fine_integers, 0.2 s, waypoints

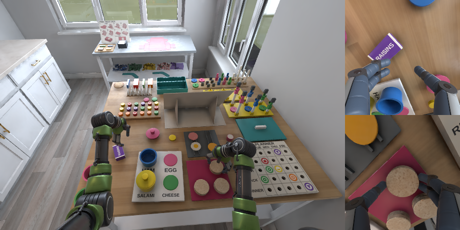R 513 -259 895, 0 0 -100, -56 -83 0, 66, tips 0 -43 146, 12 41 146, -12 41 147. L 673 246 947, 0 -1 -100, 90 -43 1, 51, tips 0 34 145, 12 -33 146, -12 -35 147. Base. Camera 115 -4 1691, 70 -3 -71, -5 -100 0
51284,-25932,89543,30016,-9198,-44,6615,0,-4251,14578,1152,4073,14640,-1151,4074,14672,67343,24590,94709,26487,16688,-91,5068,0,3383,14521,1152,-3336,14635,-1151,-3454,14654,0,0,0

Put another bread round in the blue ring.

51303,-25937,89548,30013,-9201,-46,4972,0,-3651,14478,1151,3673,14640,-1152,3575,14672,70906,29847,94713,25319,18539,-14,4835,0,3383,14621,1151,-3336,14735,-1151,-3354,14654,-33,-54,-1
